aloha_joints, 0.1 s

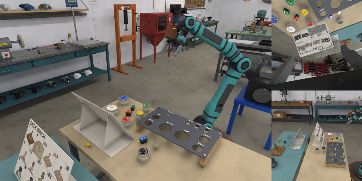R joints 39 -25 87 17 79 -23, 401 -194 1327, 65 -16 -74, 24 97 0, 110. Base. Camera 1383 393 1603, -67 -60 -44, -66 75 -1
[0.684, -0.439, 1.522, 0.299, 1.385, -0.394, 1.00, 0.000, 0.000, 0.000]

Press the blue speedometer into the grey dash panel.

[0.773, -0.387, 1.530, 0.294, 1.304, -0.404, 1.00, 0.000, 0.000, 0.000]
